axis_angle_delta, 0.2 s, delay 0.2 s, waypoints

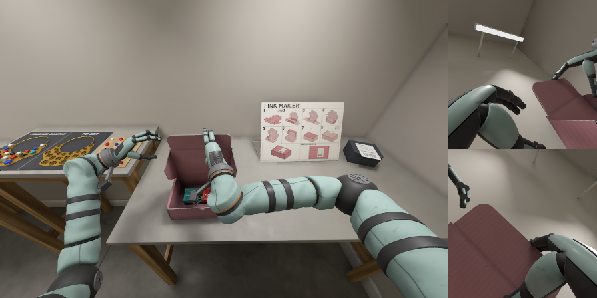R 550 39 241, 84 17 -51, 50 11 86, 81, tips 13 -10 103, 18 102 98, 3 90 106. L 570 221 232, 41 -80 -43, -24 36 -90, 58, tips 12 -4 105, 18 -75 106, 3 -75 105. Base. Camera 169 -1 544, 78 -2 -62, -2 -100 0

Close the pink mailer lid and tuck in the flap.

right position: -2.4 -0.2 -4.6; rotation: -0.41 0.91 0.00 1.0; gripper: 7.1; thumb: 0.0 0.0 0.0; index: -0.1 -2.3 0.9; middle: 0.0 0.0 0.0
left position: 0.3 0.0 -0.1; rotation: -0.08 0.99 0.07 0.1; thumb: 0.0 0.0 0.0; index: 0.0 0.0 0.0; middle: 0.0 0.0 0.0
base: 0.1 -0.1 0.0
